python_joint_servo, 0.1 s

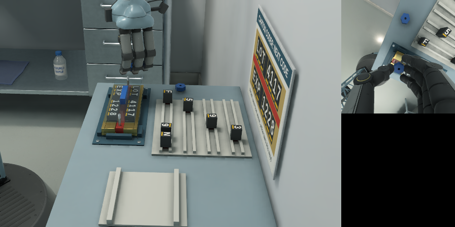R joints -51 41 -27 116 -145 -30 -153, 567 288 103, 1 -1 -100, 89 -45 1, 21, tips 0 -22 175, 30 17 177, 0 23 178, -30 17 177. Torso joints 628. Base. Camera 1296 -446 572, -54 66 -52, 77 64 2
arm.servo_j([-0.898, 0.720, -0.465, 2.027, -2.535, -0.524, -2.679])
arm.gripper.move(0.021)
arm.move_thumb(0.000, -0.022, 0.175)
arm.move_index(0.030, 0.017, 0.177)
arm.move_middle(0.000, 0.023, 0.178)
arm.move_ring(-0.030, 0.017, 0.177)
torso.move(0.628)
base.move(0.000, 0.000, 0.000)

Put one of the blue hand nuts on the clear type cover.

arm.servo_j([-0.819, 0.687, -0.378, 2.061, -2.624, -0.482, -2.935])
arm.gripper.move(0.007)
arm.move_thumb(0.000, -0.017, 0.174)
arm.move_index(0.030, 0.018, 0.177)
arm.move_middle(0.000, 0.014, 0.176)
